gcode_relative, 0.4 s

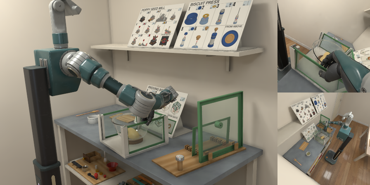R 431 -177 172, -28 10 -95, -6 99 12, 14, tips 16 32 124, 21 62 126, 4 61 125, -12 61 121, -27 64 109. Base. Camera -548 -1362 710, 60 76 -23, 77 -63 -5

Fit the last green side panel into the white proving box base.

G91 G1 X0.6 Y-0.4 Z8.4 A0.0 B0.0 C0.0 S14.1
M100 (thumb) -1.0 0.3 0.0
